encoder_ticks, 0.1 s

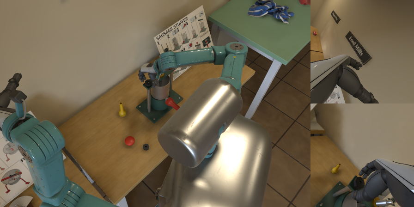R joints -8 79 5 126 48 -68 56, 405 -413 1030, -2 1 -100, 96 -28 -2, 49, tips 15 15 125, 24 78 126, 6 79 126. L joints 90 3 -8 102 17 -106 104, 541 132 1560, 64 -76 -11, -75 -65 14, 96, tips 15 12 123, 21 -106 124, 4 -106 125. Torso joints 396. Base. Camera 44 336 2048, 23 -52 -82, -92 -40 0
1951,2941,2100,3486,2589,1270,2690,49,15,15,125,24,78,126,6,79,126,3076,2087,1952,3210,2245,846,3227,96,15,12,123,21,-106,124,4,-106,125,396,0,0,2048

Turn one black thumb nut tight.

1914,2940,2140,3477,2613,1300,2630,48,16,15,125,24,78,126,6,78,125,3076,2087,1952,3209,2246,847,3226,96,15,12,123,21,-106,124,4,-106,125,395,0,0,2048
